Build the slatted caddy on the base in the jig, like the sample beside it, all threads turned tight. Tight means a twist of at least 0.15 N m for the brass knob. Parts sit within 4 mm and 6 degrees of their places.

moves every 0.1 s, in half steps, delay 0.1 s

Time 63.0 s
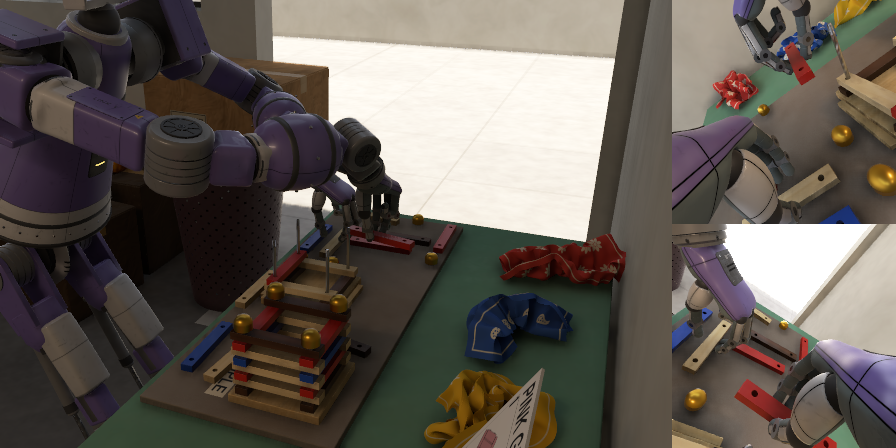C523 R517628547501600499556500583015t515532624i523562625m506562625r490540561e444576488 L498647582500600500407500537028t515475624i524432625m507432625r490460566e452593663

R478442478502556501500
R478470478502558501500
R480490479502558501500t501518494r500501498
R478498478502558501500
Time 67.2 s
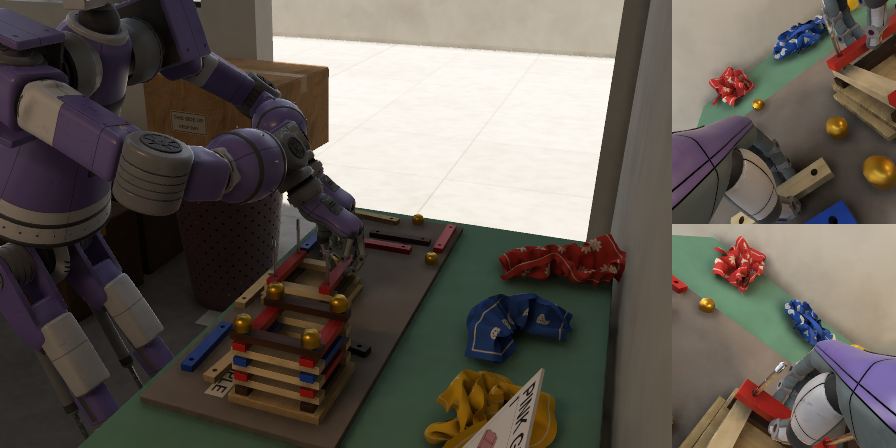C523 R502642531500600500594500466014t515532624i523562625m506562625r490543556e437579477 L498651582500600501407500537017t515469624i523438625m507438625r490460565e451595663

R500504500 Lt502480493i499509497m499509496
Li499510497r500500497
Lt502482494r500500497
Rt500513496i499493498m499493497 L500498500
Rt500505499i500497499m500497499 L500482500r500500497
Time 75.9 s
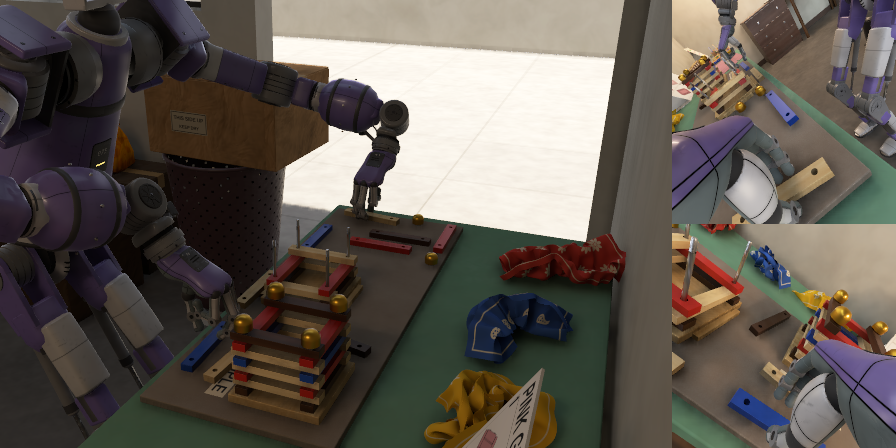C523 R450647490500600500594500467028t515525624i524569626m506568626r490540566e381574443 L517651622500600500548500588028t515474624i524432625m506432625r490460566e463586658

L500500500
hold
Lt500498500i500503500m500503500
L500502500t500496500i500505500m500505500
Lt500496500i500505500m500505500
Lt500496500i500506500m500505500
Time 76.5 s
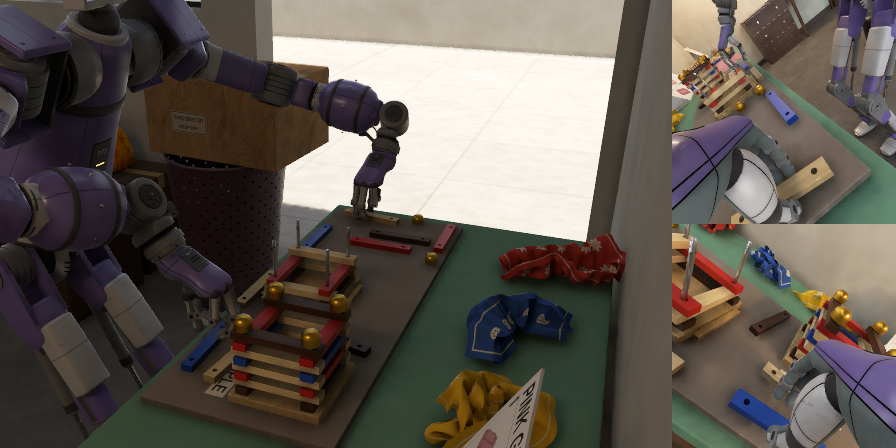C523 R450647490500600500594500467028t515525624i524569626m506568626r490540566e381574443 L517651622500600500548500588022t515472624i524435626m506436625r490460566e463586657

Lt500496500i500505500m500505500
Lt500499500i500501500m500501500
L500498500t501492497i499503498m500503498r500500499
L500482500t502484495i498506498m500506497r500500497
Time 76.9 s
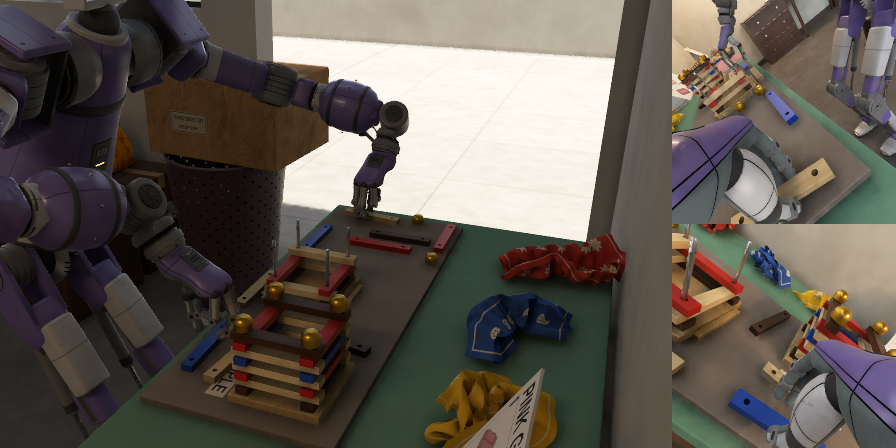C523 R450647490500600500594500467028t515525624i524569626m506568626r490540566e381574443 L517651622500600500548500588018t515471625i524438626m506438626r490460566e463586657

L499458495t502480493i498509497m499509496
L493428480t501482494r500500497
L486406461500498500500t501482494i499510496m499510496r500500497
L479398441
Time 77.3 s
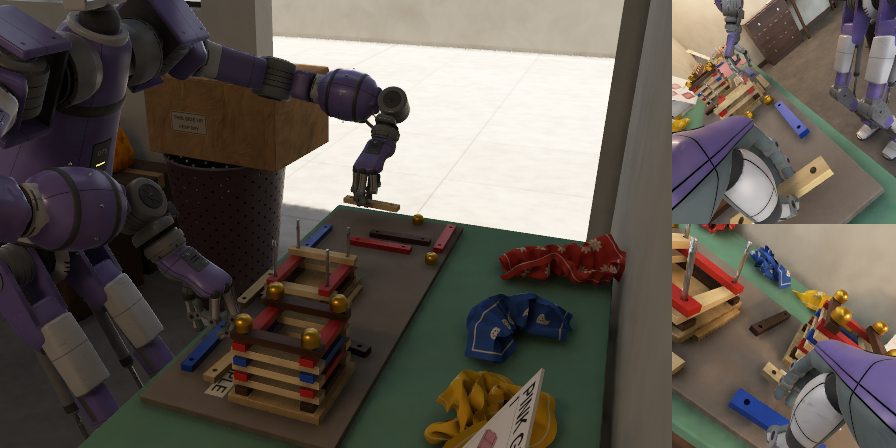C523 R450647490500600500594500467028t515525624i524569626m506568626r490540566e381574443 L515637618500600500547500588015t515468624i523438625m506439625r490460562e462582661

L473404424500496500500i499510497r500500497
L468418409m500509496r500500497e508484498
L465432402499496502500e517490487
L461458393499496502500r500499497e522504476
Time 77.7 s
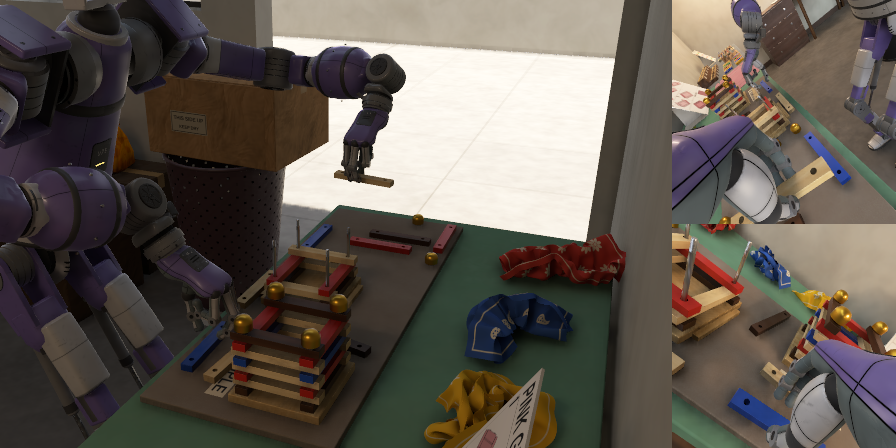C523 R450647490500600500594500467028t515525624i524569626m506568626r490540566e381574443 L510621603501600501546499589015t515469624i524439625m506439625r490459559e463578662

L459480385499496502500
L459494382499496502500
L457500381499496502500r500499499
L457500381498496499500
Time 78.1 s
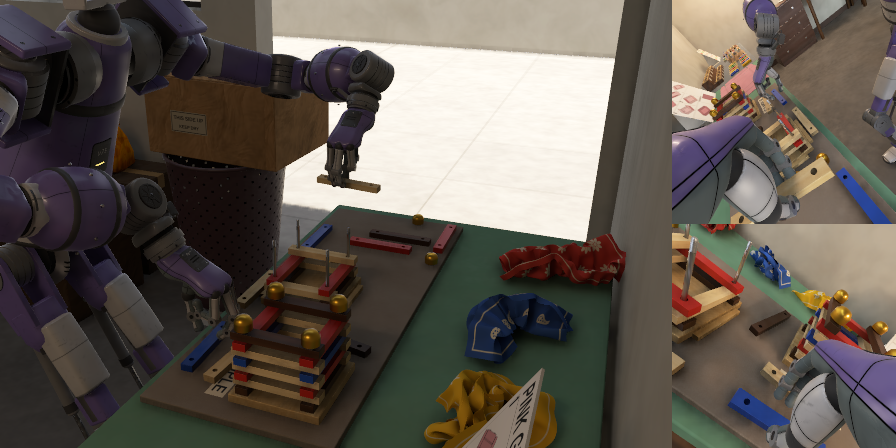C523 R450647490500600500594500467028t515525624i524569626m506568626r490540566e381574443 L501617578500600501543499590015t515469624i524439625m507439625r490459556e468581655

L459500382498496499500
L459500382498496499500e532520426
L459500382499496502500e529516420
L459500385497496501500e525516415
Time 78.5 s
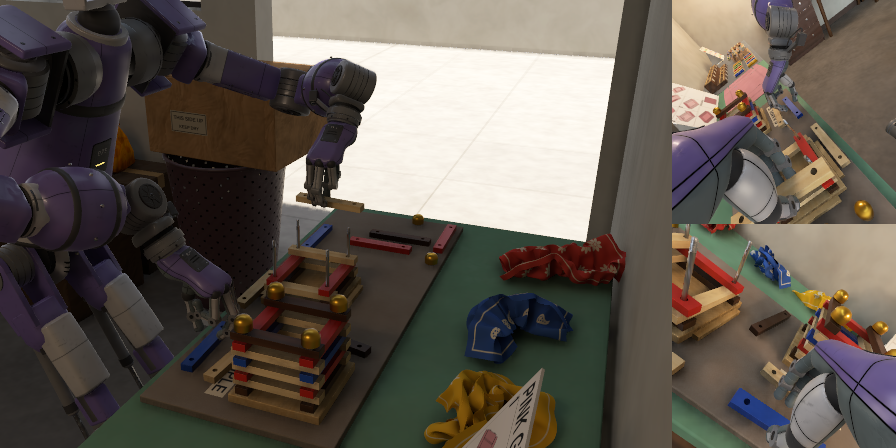C523 R450647490500600500594500467028t515525624i524569626m506568626r490540566e381574443 L492617553500600501540499591015t515469624i524439625m507439625r490458556e475587640

L457500384498496499500
L460500392500496500500
L466500405498496499500
L478512436
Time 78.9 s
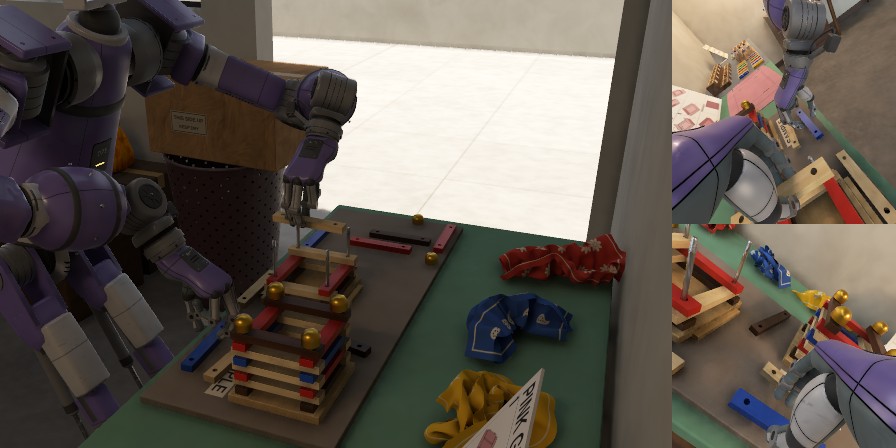C523 R450647490500600500594500467028t515525624i524569626m506568626r490540566e381574443 L484617529500600501538499593015t515469624i524439625m507439625r490458556e480590620

L487520467498498499500
L496516488
hold
hold
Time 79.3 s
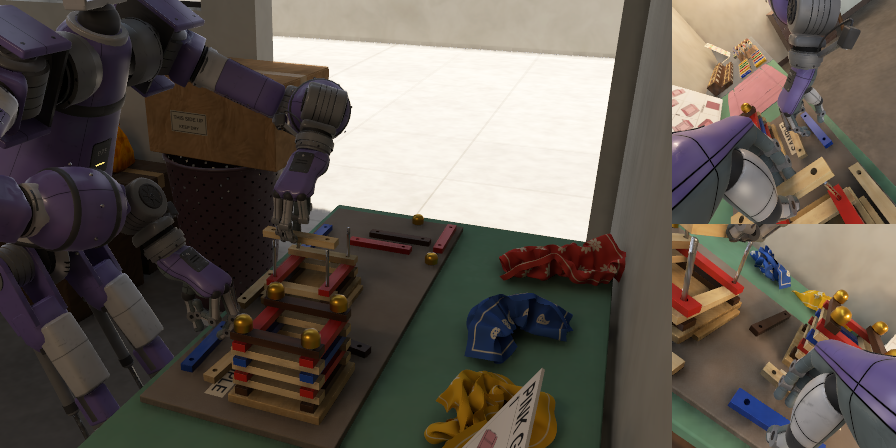C523 R450647490500600500594500467028t515525624i524569626m506568626r490540566e381574443 L481620522500600500536500593015t515469624i524439625m507439625r490458556e480592613

hold
R500502500 L502502501
R501506498 L500504500
R501510498 L499506502498500499500
R500512500 L499510502
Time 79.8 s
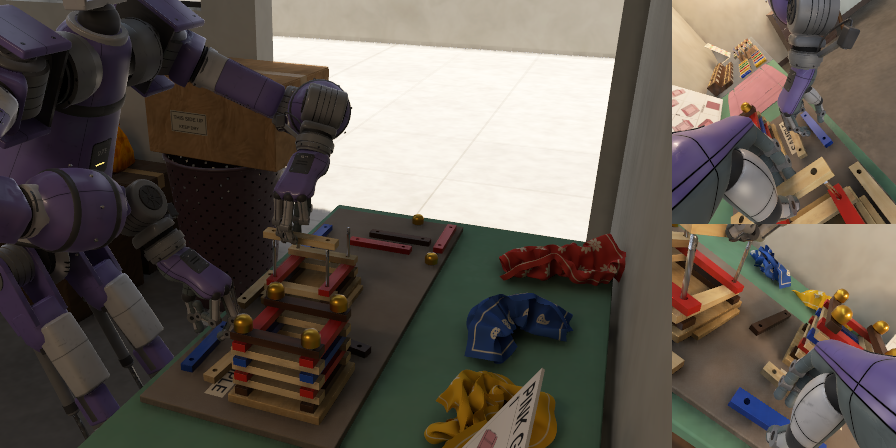C523 R450648490500600500594500467028t515525624i524569626m506568626r490540566e381574443 L481620522500600500537500593015t515469624i524439625m507439625r490458556e480592613

R499512502 L500512500
R500510500 L500512500
R502510501 L500510500
R502510501 L500512500
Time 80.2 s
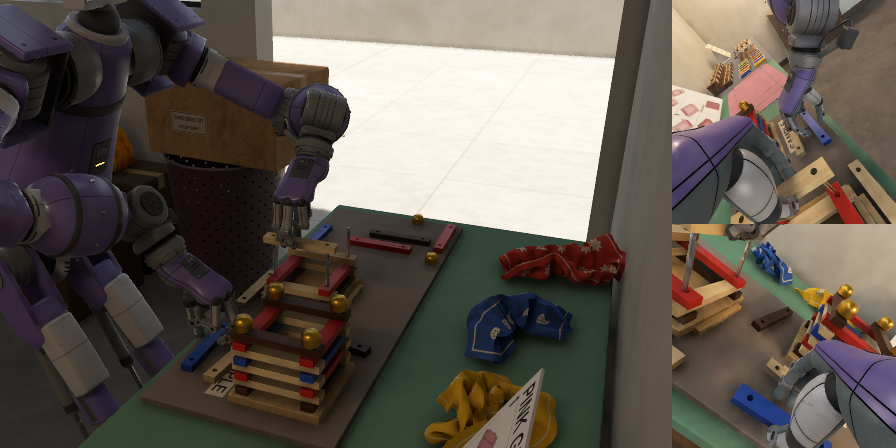C523 R450650490500600500594500467028t515525624i524569626m506568626r490540566e381576443 L481623522501600499537500593015t515469624i524439625m507439625r490458556e479593614

R500508500 L500512500
L500512500
L500510500
L500510500
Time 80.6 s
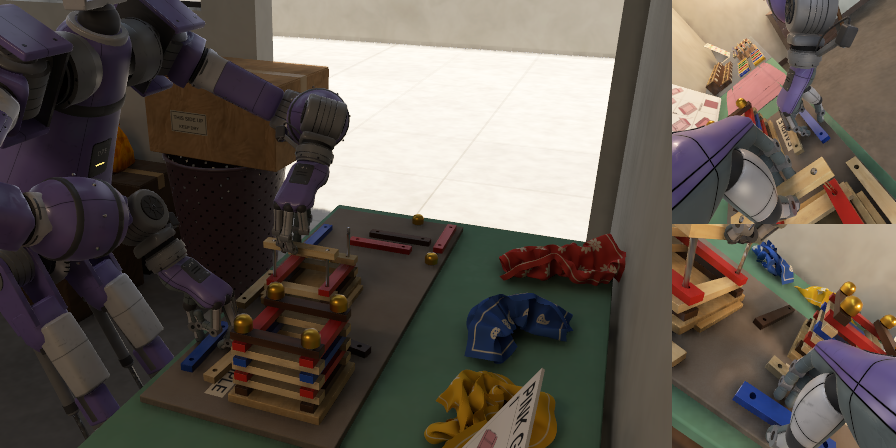C523 R450651490500600500594500467028t515525624i524569626m506568626r490540566e381576443 L481625522501600499537500593015t515469624i524439625m507439625r490458556e479594614

L500508500
hold
L500502500
hold
hold
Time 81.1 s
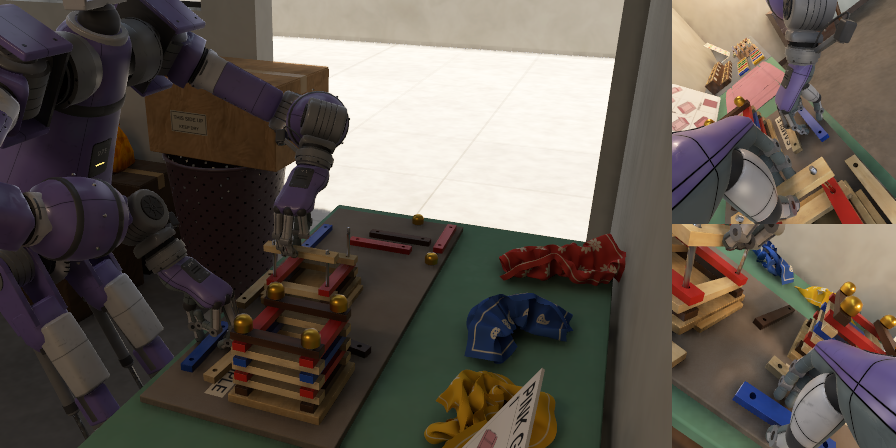C523 R450651490500600500594500467028t515525624i524569626m506568626r490540566e381576443 L481627522501600499537500593015t515469624i524439625m507439625r490458556e478595614

Rt500505500i500494500m500495500 L500518500
R500502500 L500538500
Ri500494500m500494500 L498552499
Rt500504500i500494500m500494500 L498550499
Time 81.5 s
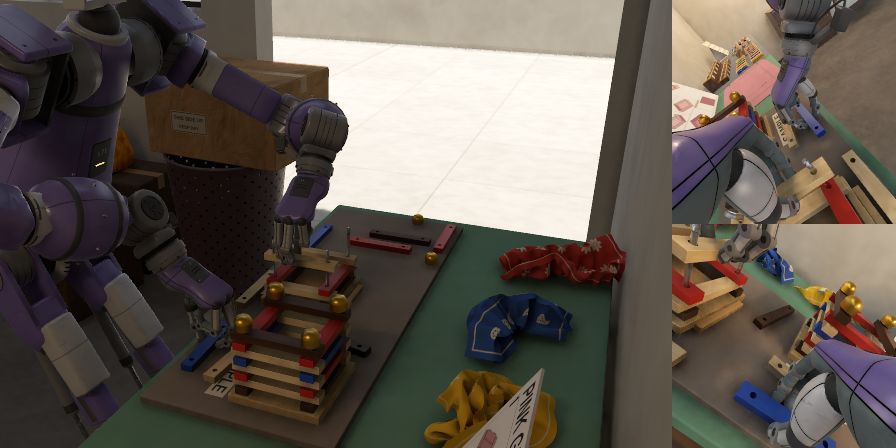C523 R450652490500600500594500467019t515529624i524564626m506564626r490540566e381576443 L481632522501600499537500593015t515469624i524439625m507439625r490458556e477597614

Rt501500500i500498500m500499500 L500536500
Rt501508498i499496498m500497498r500500499 L500524500
Rt502516495i499493497m500495497r500500497
Rt502521493i498491496m499492496
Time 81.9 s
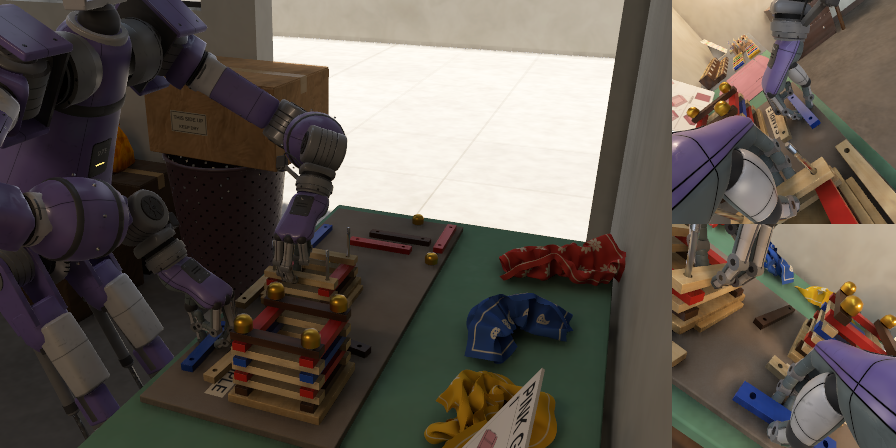C523 R450651490500600500594500467016t515530624i524561625m506562625r490540566e381576443 L481639522501600499537500593015t515469624i524439625m507439625r490458556e475600614

Rt502519494r500500497
Rt502519494i498490497m499491496r500500497
Lt502486496i499507498m499507497r500499500
Rr500500497 Lt501495499i500502499m500502499r500499500
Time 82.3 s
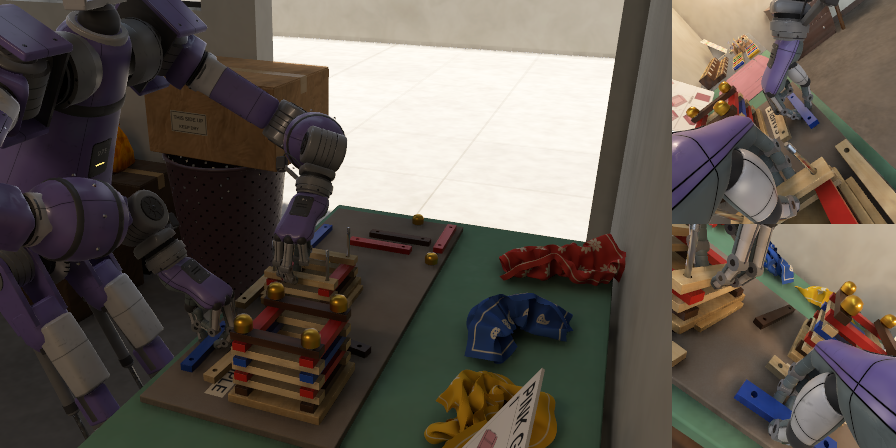C523 R450652490500600500594500467015t515532624i523562625m506561625r490540561e381576443 L481639522501600499537500593015t515469624i524439625m507439625r490458556e475600614

R500496500 Lt500501500i500499500m500499500r500501500
R500480500r500501497 Lt500501500i500499500m500499500r500501500
R503460502 L500496500t500502500i500498500m500498500
R516430512500502500500e515472495 L501478503t500502500i500498500m500498500
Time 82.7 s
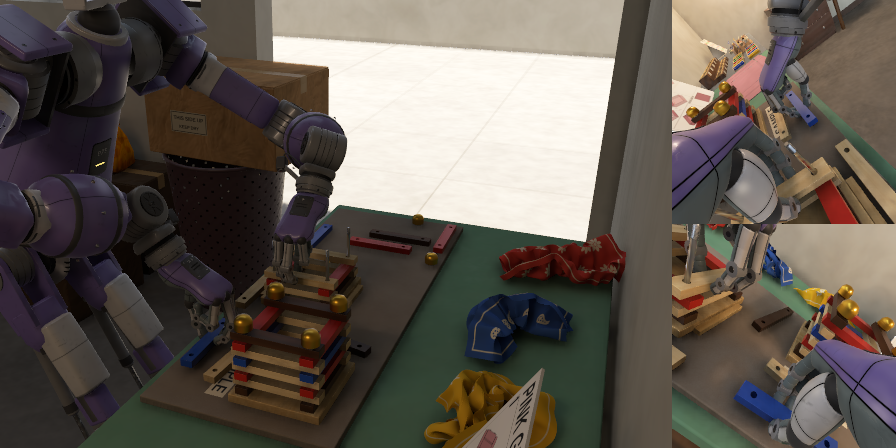C523 R451649490500600500594500467015t515532624i523561625m506561625r490541558e381576443 L481639522501600499537500593019t515471624i524437625m506437625r490458556e475600614

R532406524r500501498e539468497 L502454508500496500500t500504500i500496500m500496500
R551398540e568470503 L504424525500482500500t500503500i500496500m500496500r500500502
R563408551e592476513 L506408545502468501500r500501505
R574418560500502500500e609478528 L508424568502454501500m500498500r500502507
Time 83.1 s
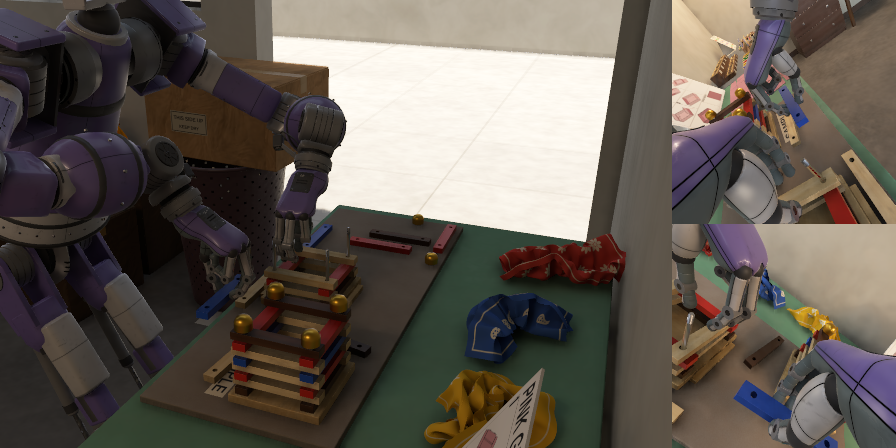C523 R459629496500600500594500466015t515532624i523561625m506561625r490542556e389570443 L481627526501600500528500596026t515474624i524433625m506433625r490458557e477597617

R582432565e615482541 L510452581500444500500r500502506
R589458569500502500500e617488554 L509478587500442500500r500501505
R595480575500502500500e613498565 L509494587501440503500i499499500r500500503
R598492577e607502575 L511500588501440503500
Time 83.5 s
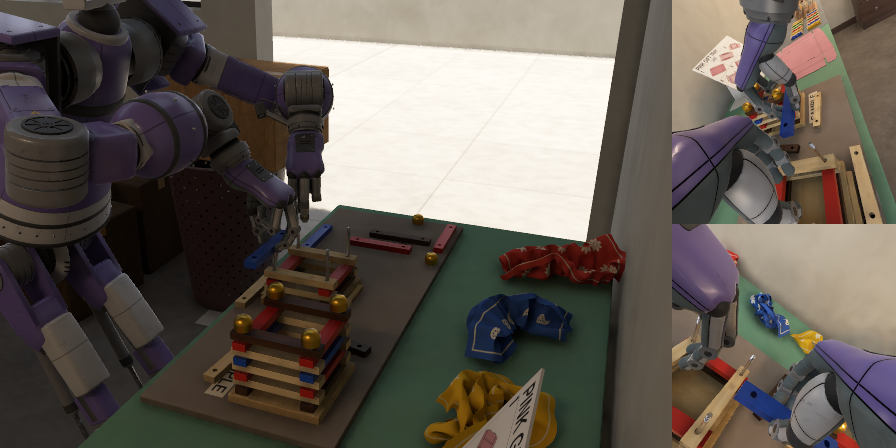C523 R479617513499600500594501465015t515532624i523561625m506561625r490542556e419566455 L484618545501600500482500598028t515474624i524432625m506432625r490460565e473591640

R598498577501502498500e593504579 L511500588500440500500
R588502571e577504578 L509502587502440504500r500500501
R579502563499502497500t501519494m500492497r500501500e564502573 L509500587503440507500
R553514541 L510506585504440509500
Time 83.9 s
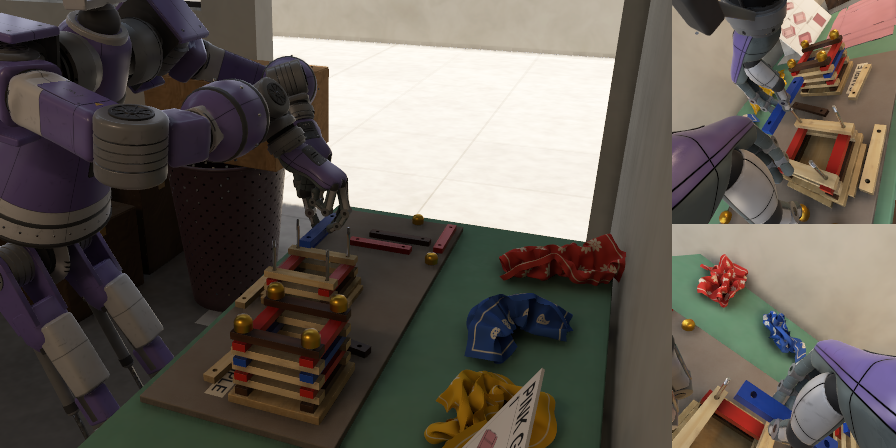C523 R496617527499600500593501464015t515532624i523561625m506561625r490542556e433566468 L486617562499600501446499584028t515474624i523432625m506432625r490460566e466588653

R528522519 L512516586504440509500
R511516504 L511544583504442505500
R502508501 L509576575503448502500e457478542
L506600560501458498500e461494530
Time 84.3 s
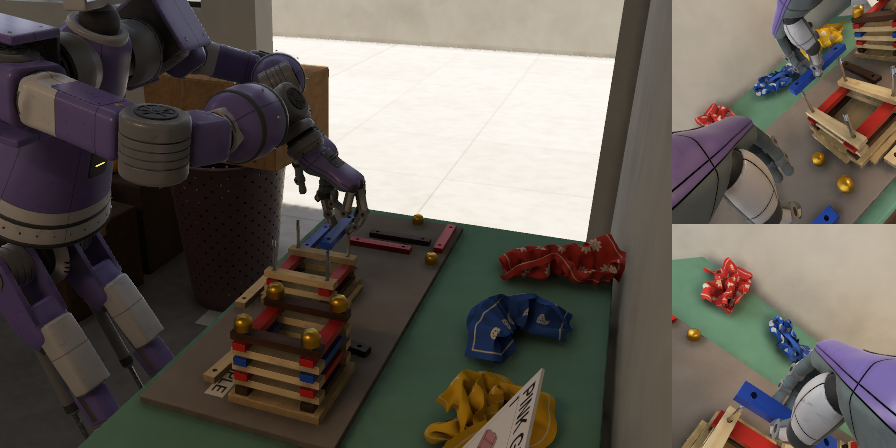C523 R502620531500600500593500463015t514532624i523561625m506562625r490543556e439568475 L487625580494600501415494553028t515474624i523432625m506432625r490460566e457581666

L503608541501472494500
L499588521501486491500
L497558505499496490500
L498532499
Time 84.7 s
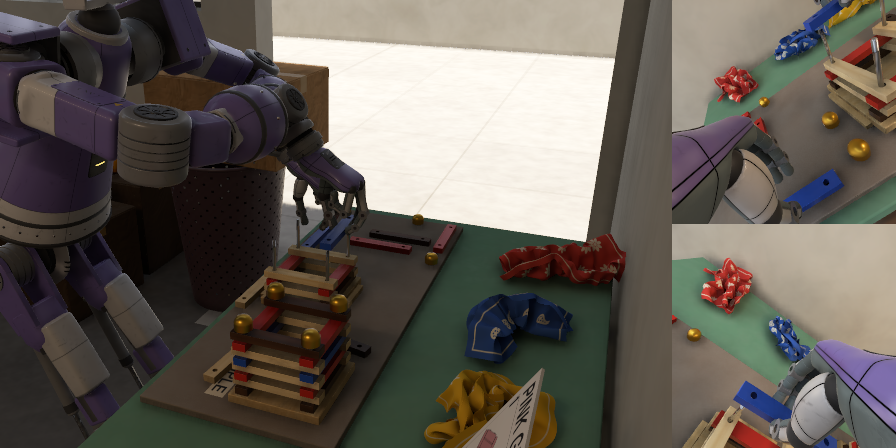C523 R502620531500600500593500463015t514532624i523561625m506562625r490543556e439568475 L488645588499600500407499537028t515474624i523432625m506432625r490460566e449584670

hold
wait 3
L500500500
R500502500500502500500 L500504500
R499504502499504502500 L500510500
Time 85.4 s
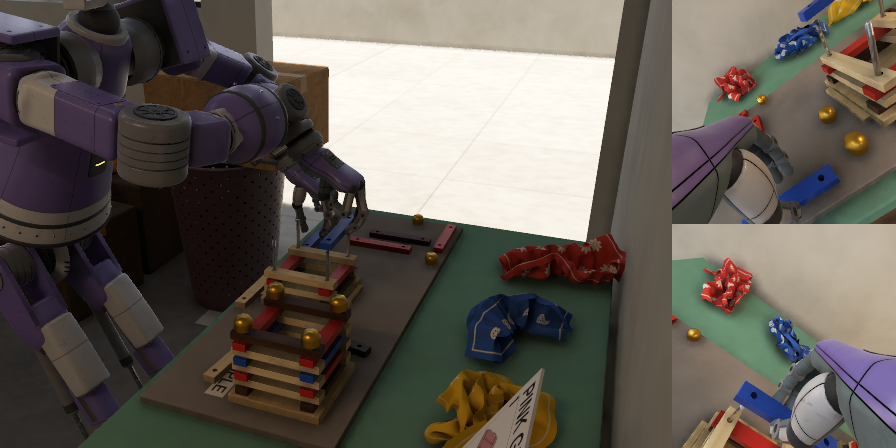C523 R502620531500600500593500463015t514532624i523561625m506562625r490543556e439568475 L488647587499600500407499537028t515474624i523432625m506432625r490460566e449585670

R499508502 L500512500
R500512500 L500510500
R498512499 L500510500
R498512499 L500510500
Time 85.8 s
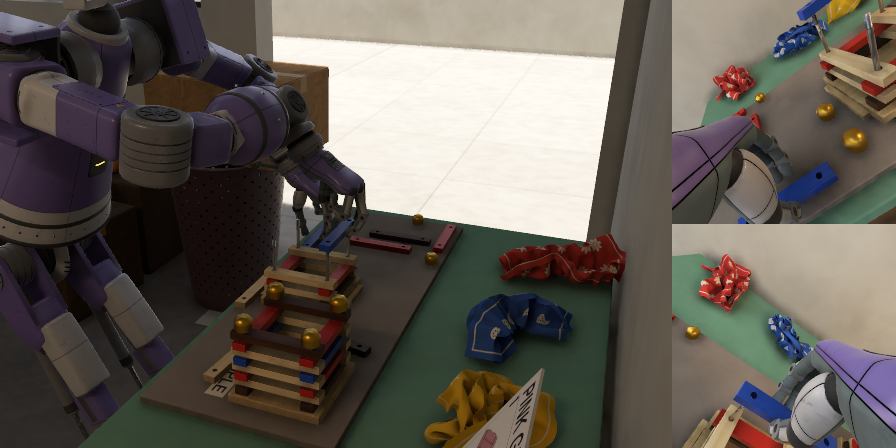C523 R502621531500600499592500462015t514532624i523561625m506562625r490543556e439569476 L488649587500600500407500537028t515474624i523432625m506432625r490460566e449586670

R500512500 L499512502
R500512500 L500510500
R500510500 L500506500
R500510500
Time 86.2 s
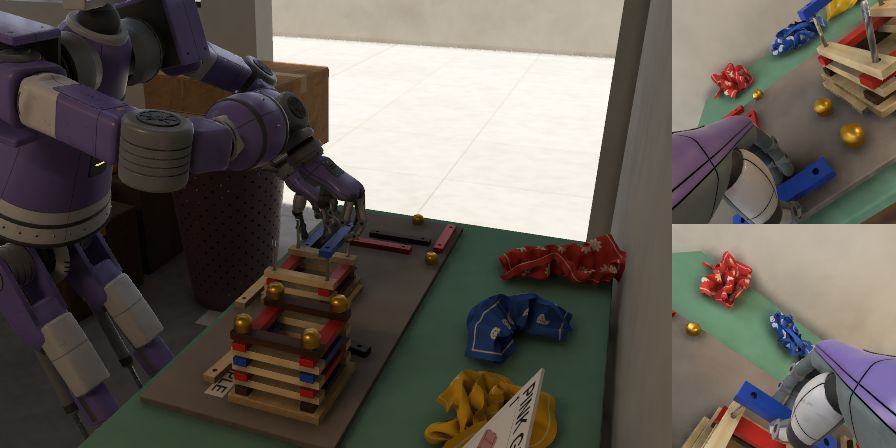C523 R502624531500600499592500462015t514532624i523561625m506562625r490543556e439570476 L488651587499600500407499537028t515474624i523432625m506432625r490460566e448587669

R500512500
R500512500
hold
hold
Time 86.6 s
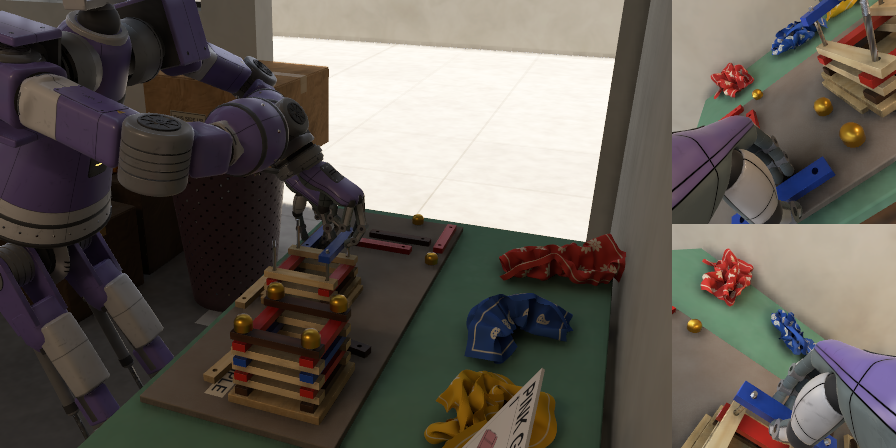C523 R502626531500600499592500462015t514532624i523561625m506562625r490543556e439572476 L488651588499600500407499537028t515474624i523432625m506432625r490460566e448587669

hold
R500514500 Lt500495500i500505500m500505500
R500530500 L500502500t500491500
R500538500 Lt500496500i500505500m500505500
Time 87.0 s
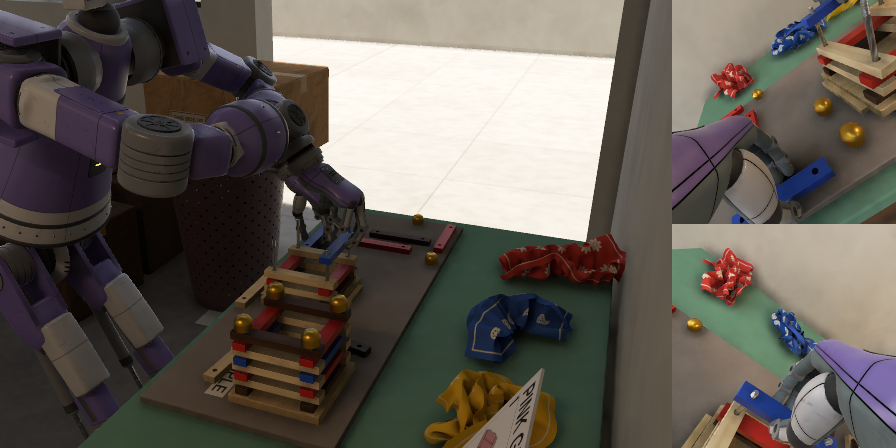C523 R502628531500600499592500462015t514532624i523561625m506562625r490543556e439573477 L488651587499600500407499537027t515474624i523432625m506432625r490460566e448587669

R500538500 Lt500497500i500505500m500505500
R500530500e500512504 Li500502499m500502499
R500518500e501502503 Lt501489497i500504499m500504498r500499498
Lt502481494i499506498m499506497r500500497
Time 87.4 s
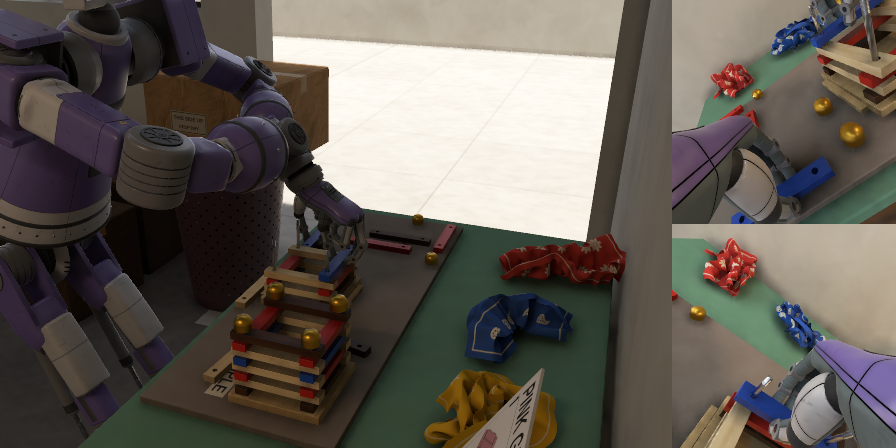C523 R502635531499600499592500462015t514532624i523561625m506562625r490543556e438576477 L488651587499600500407499537018t515470625i523438626m507438626r490460566e448587669

Lt502480493i499508498m499508497
Li499510497m499510497r500500497
Lm500510496r500500497
Rt502514496i499492498m500493498
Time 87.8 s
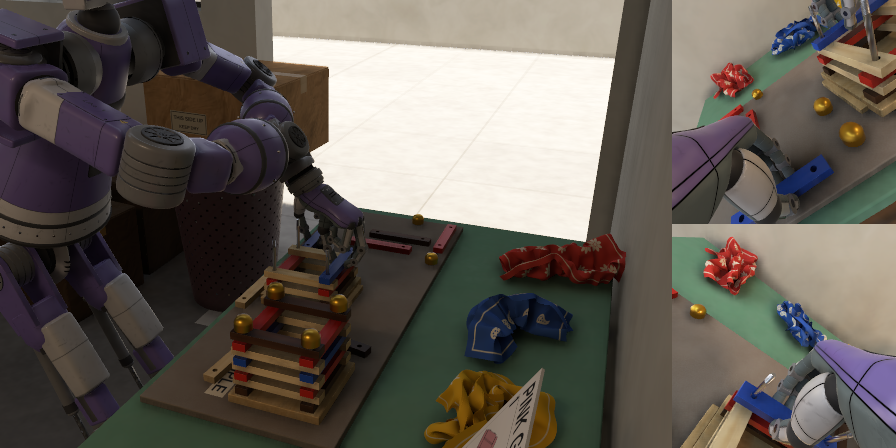C523 R502636531500600499592500462015t514532624i523561625m506562625r490543556e438576478 L488652587499600500407499537015t515467624i524437625m506437625r490460563e448587669

Rt501505499i500497499m500498499 Lr500500497
R500498500t500499500i500501500m500501500
Rt500499500
R500496500t500499500i500502500m500502500 L500496500r500499497
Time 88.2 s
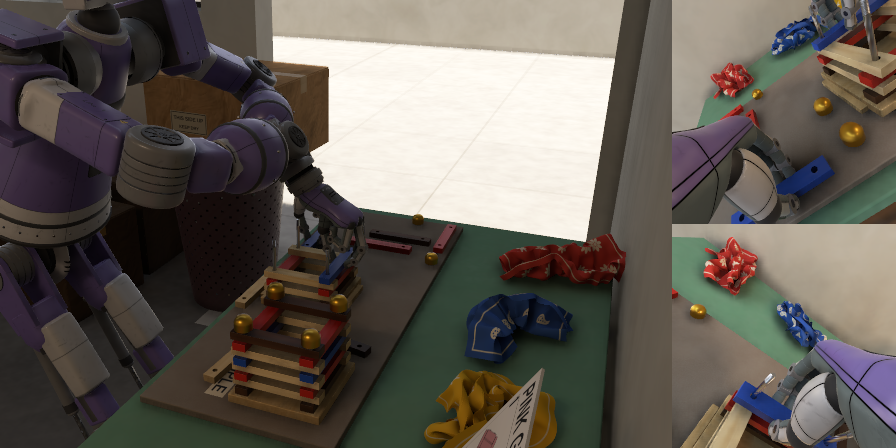C523 R502636531500600499592500462017t514530624i524562626m506563625r490543556e438576478 L488652587499600500407499537015t515467624i524438625m507438625r490460559e448587669

R498482499t500498500i500502500m500502500 L501480498
R496462495t500495500i500505500m500505500r500499502 L500458496500500504500
R484434484t501496500r500499505 L497426477503500511500r500499499
R470414468r500497506e482454456 L492402455504500512500
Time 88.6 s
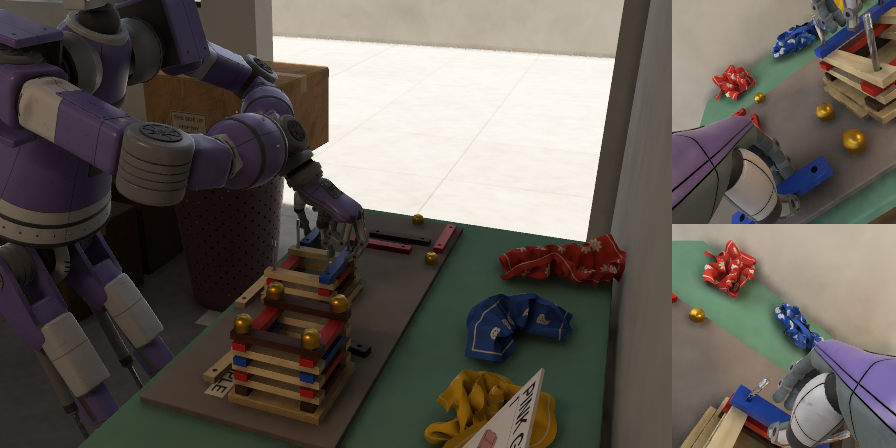C523 R501632531500600499592500462022t514528624i523565626m506566626r490543556e438574477 L488647587498600500407498537015t515467624i524438625m507438625r490459557e449586669

R451414450r500498506e464450439 L487396432506500510500e563530433
R437430434502500501500r500499505e444458430 L482404417506500506500
R427450424e427472424 L478416401504500500500
R421478418r500500502e412484424 L474436391504502498500e581532357
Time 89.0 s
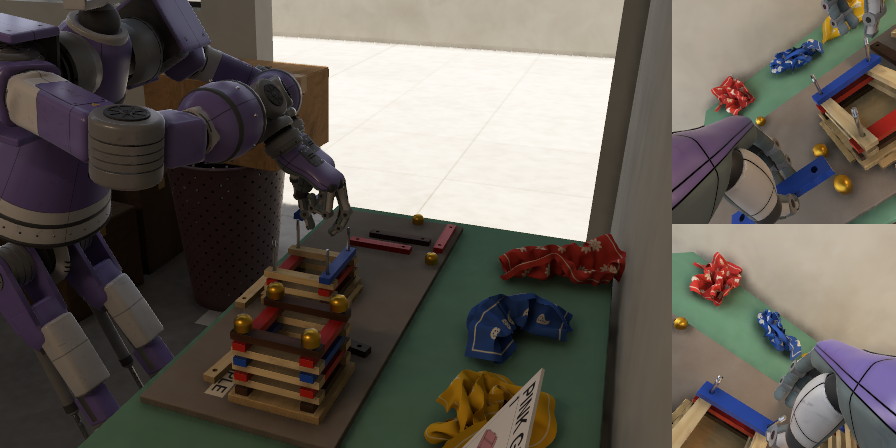C523 R492615521501600500592499462028t515525624i523568626m506569626r490540564e430565465 L485626574491600503407491537015t515467624i524438625m507438625r490458556e461591656

R417490413499498502500e398490425 L472458383500500493500e578496358
R414498414r500500501e387492432 L470480378496500488500e568468370
R416502418e380492443 L472494383494500490500e552462382
R424502424502500501500 L475500397495500492500e535468395
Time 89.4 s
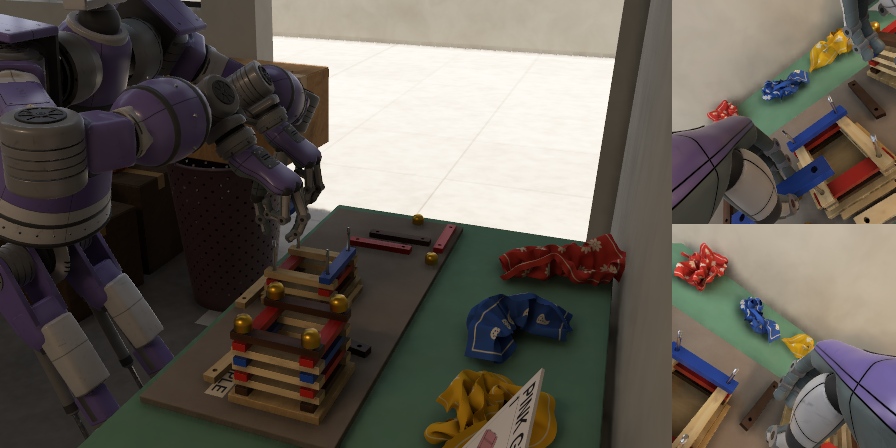C523 R475611503500600500593500463028t515525624i523568626m506569626r490540566e409563449 L480617550497600503407496537015t515467624i524438625m507438625r490458556e477592627

R443500443 L484512432495500497500e517480436
R464500462 L493520465e505494473
R484500484 L497516489
L499506497
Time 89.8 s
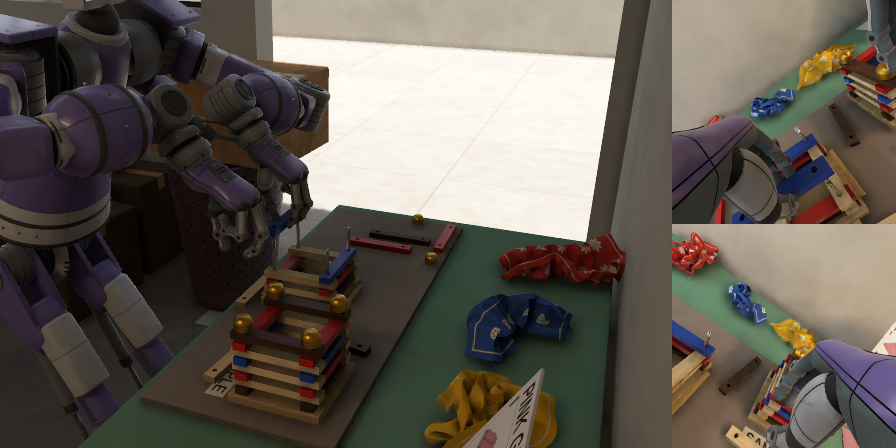C523 R461612490500600501593500463028t515525624i523568626m506569626r490540566e387561442 L476620534500600500407500537015t515467624i524438625m507438625r490458556e482587611

hold
hold
hold
L501502503501500498500
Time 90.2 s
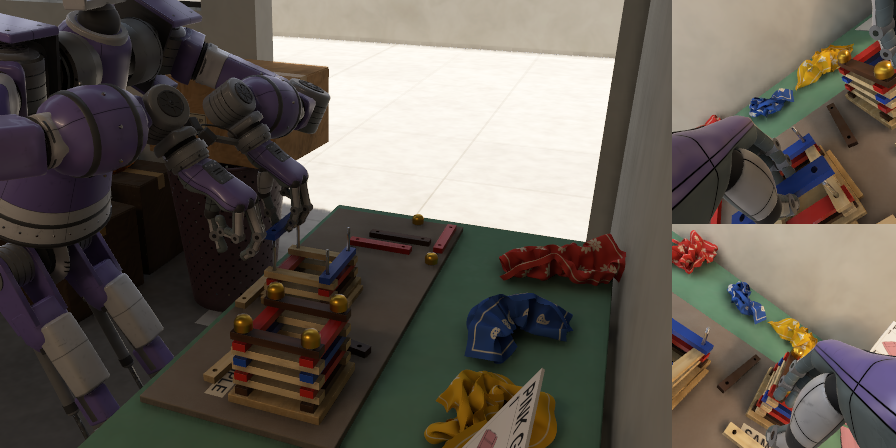C523 R461612490500600500593500463028t515525624i523568626m506569626r490540566e388561442 L476620534500600500407500537015t515467624i524438625m507438625r490458556e482588611

L501504503
L499508502
L499510502
L500512500
